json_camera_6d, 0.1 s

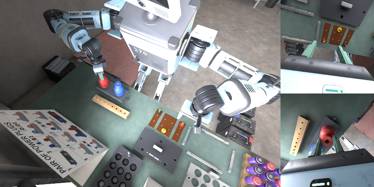R -235 -110 813, -2 53 85, -25 -82 51, 35. L 218 126 615, -4 52 85, -86 -46 24, 68. Base. Camera 754, 3 -53 -85
{"right": {"position": [-0.235, -0.110, 0.813], "rotation": [-0.968, 0.198, -0.153, -0.249, -0.823, 0.511], "gripper": 0.035}, "left": {"position": [0.218, 0.126, 0.615], "rotation": [-0.513, 0.719, -0.468, -0.857, -0.457, 0.237], "gripper": 0.068}, "base": [0.000, 0.000, 0.000]}

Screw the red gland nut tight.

{"right": {"position": [-0.235, -0.110, 0.813], "rotation": [-0.970, 0.190, -0.148, -0.240, -0.825, 0.512], "gripper": 0.046}, "left": {"position": [0.218, 0.126, 0.615], "rotation": [-0.513, 0.719, -0.468, -0.857, -0.457, 0.237], "gripper": 0.068}, "base": [0.000, 0.000, 0.000]}
